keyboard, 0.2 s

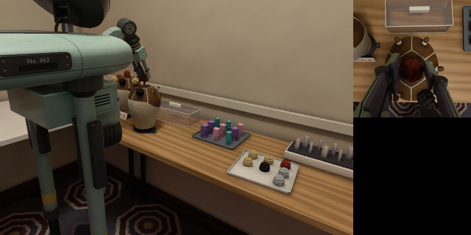R -151 226 1241, 26 90 36, 80 0 -60, 37. Base. Camera 518, 1 34 94, 100 -3 0

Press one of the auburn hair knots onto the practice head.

> f14 w1 x12
